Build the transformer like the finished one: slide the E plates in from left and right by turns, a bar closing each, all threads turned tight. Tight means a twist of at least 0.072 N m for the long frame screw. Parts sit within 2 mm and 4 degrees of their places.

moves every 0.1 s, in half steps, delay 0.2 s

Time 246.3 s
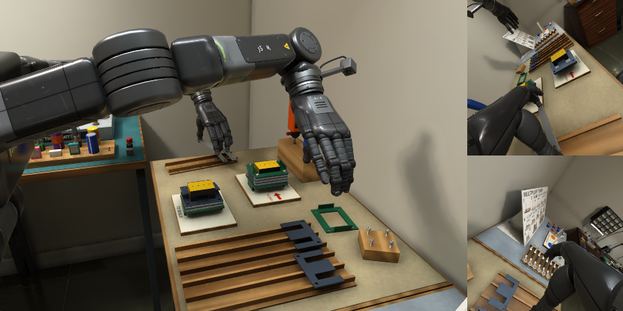C524 R542569388503600492532491406096t516476617i521594625m504598625r487617616l472612597e471521366 L481606505504600495446507584096t516521618i521387620m504414625r487386618l472389598e393556544

L504486418500458500500
L504492418499458502500
L504496418499458502500
L504496418498458499500
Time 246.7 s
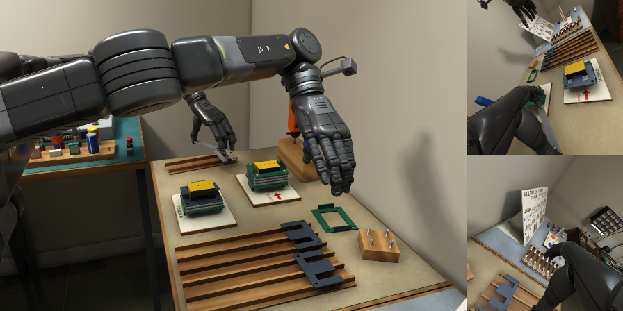C524 R543569388503600492532491406096t516476617i521594625m504598625r487617616l472612597e471522366 L483601489506600496425507566096t516521618i521387620m504414625r487386618l472389598e394551544

L504498418498458499500
L506498419500458500500
L506500419500456500500e566500454
L506500419500456500500
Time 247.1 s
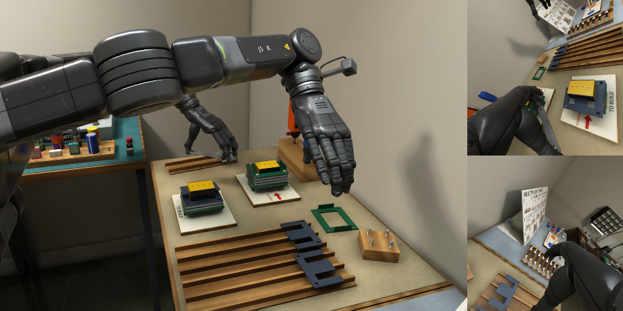C524 R543569388503600492532491406096t516476617i521594625m504598625r487617616l472612597e471522366 L484601474507600497410507542096t516521618i521387620m504414625r487386618l472389598e402549540

L506504419498458499500
L506508419500458500500
L505514421500458500500
L504516422500458500500
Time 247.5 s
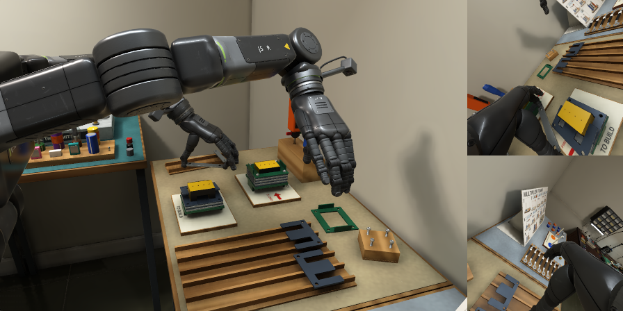C524 R543569388503600492532491406096t516476617i521594625m504598625r487617616l472612597e471521366 L485601458507600499401507515096t516521618i521387620m504414625r487386618l472389598e416550530

L502516433500464500500e555514419
L501510449500474500500e541506434
L500506469500484500500
hold
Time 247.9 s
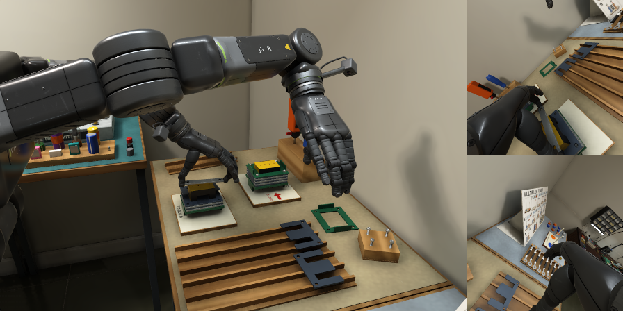C524 R543569388502600492532491406096t516476617i521594625m504598625r487617616l472612597e471521366 L487604443507600501401507487096t516521618i521387620m504414625r487386618l472389598e429554513

hold
hold
L497498501
hold
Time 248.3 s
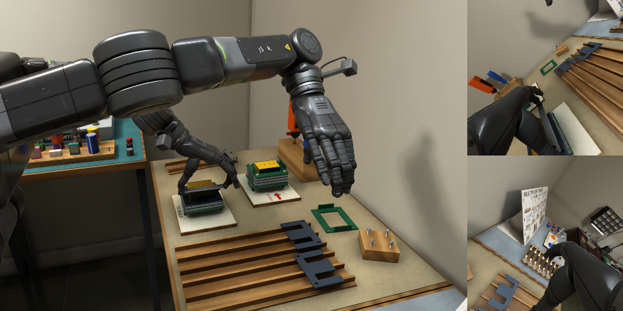C524 R543569388503600492532492406096t516476617i521594625m504598625r487617616l472612597e471522366 L487606439507600502402507480096t516521618i521387620m504414625r487386618l472389598e432554508

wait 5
L498496503
hold
hold
L497498501
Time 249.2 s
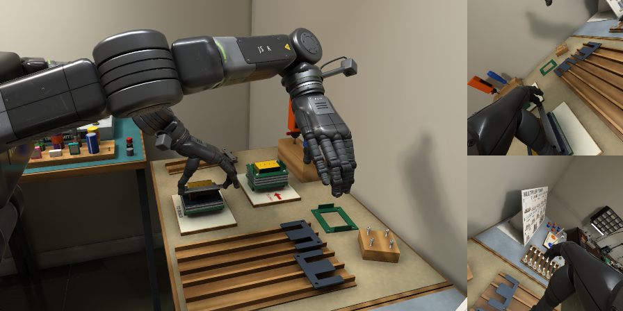C524 R543569388503600492532491406096t516476617i521594625m504598625r487617616l472612597e471522366 L487606439507600502402507480096t516521618i521387620m504414625r487386618l472389598e432554508

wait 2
L497518501
L494538501500498500500
L493548503
L495540504
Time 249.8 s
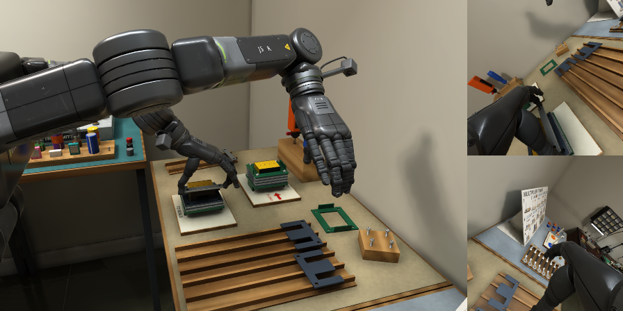C524 R543569388503600492532491406096t516476617i521594625m504598625r487617616l472612597e471522366 L487606439507600502402507480096t516521618i521387620m504414625r487386618l472389598e432555508

L497522505
L497508505
hold
hold
